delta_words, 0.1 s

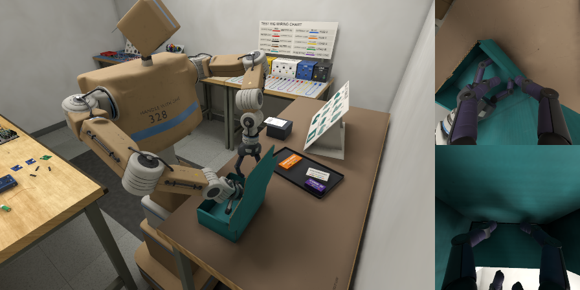R 87 702 692, 41 69 60, -83 1 56, 41, tips 0 -28 145, 0 30 146. L 93 611 707, -5 99 -9, 96 7 28, 25, tips 0 21 146, 0 -20 146. Base. Camera 719, -2 55 83, 100 5 0

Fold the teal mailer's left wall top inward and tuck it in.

R left 1 down 8 away 2 tipleft 1 close 15t500502500i500495500 L near 1 cw 2 close 6t500495500i500504500 B500500500
